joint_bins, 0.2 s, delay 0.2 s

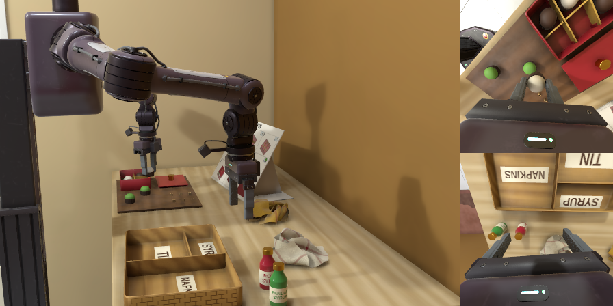R joints 56 72 -67 96 -81 -11 111, 430 -402 187, 0 0 -100, 0 100 0, 110. L joints 69 86 -106 108 -54 -12 59, 319 419 103, 0 -1 -100, 76 65 0, 39. Torso joints 852. Base. Camera 58 -1581 573, 28 94 -20, 96 -28 -1

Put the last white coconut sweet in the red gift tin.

128 128 128 128 128 128 128 255 125 134 130 111 131 141 108 84 128 128 128 128
